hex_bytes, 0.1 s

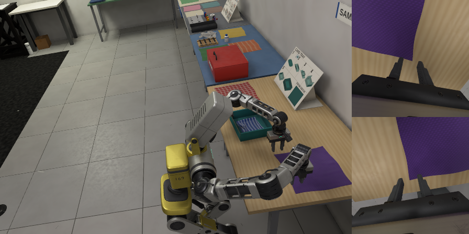R 424 1143 896, 0 100 3, 100 0 9, 36. L 401 1144 1133, 0 100 -3, -100 0 -10, 36. Base. Camera 2006, -9 59 80, 99 15 0

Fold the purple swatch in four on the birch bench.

7F78248267FF80081CAB780F7DE8268028007D7AB4800800800
